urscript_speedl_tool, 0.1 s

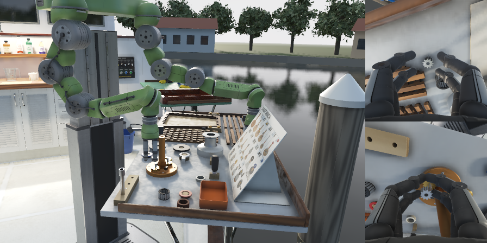R -122 472 1082, 0 100 0, -13 0 99, 0, tips 18 -6 144, 18 5 144, -18 17 146, -18 -17 145. L 364 505 1394, 0 100 0, -40 0 -92, 38, tips 18 27 147, 18 -27 147, -18 -27 146, -18 27 146. Base. Camera 549, 1 28 96, 100 -2 0

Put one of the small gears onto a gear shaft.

speedl(in_tool([-0.007, 0.015, 0.032, 0.00, 0.02, -0.03]), a=5) # right
rq_move(255) # right
set_thumb([0.000, -0.055, 0.027]) # right
set_index([0.000, 0.072, 0.042]) # right
set_middle([0.000, 0.073, 0.033]) # right
set_ring([0.000, -0.077, 0.033]) # right
speedl(in_tool([0.004, -0.001, 0.004, 0.00, 0.00, 0.00]), a=5) # left
rq_move(178) # left
set_thumb([0.000, 0.000, 0.000]) # left
set_index([0.000, 0.000, 0.000]) # left
set_middle([0.000, 0.000, 0.000]) # left
set_ring([0.000, 0.000, 0.000]) # left
set_base([0.000, 0.000, 0.00])
